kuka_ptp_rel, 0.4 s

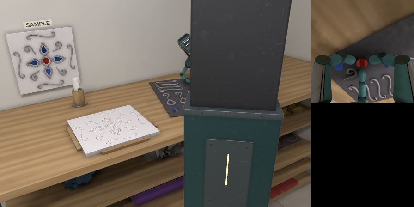R joints -23 39 52 -34 -69 -119, 604 164 14, 0 0 -100, -86 51 0, 38, tips 0 -27 136, 24 14 136, -24 14 137. Torso joints 705. Base. Camera -808 30 538, 89 22 -41, 22 -97 -4

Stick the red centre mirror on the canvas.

PTP_REL {A1 0.01, A2 -0.05, A3 -0.21, A4 -0.05, A5 0.22, A6 0.14}
GRIP(38.1)
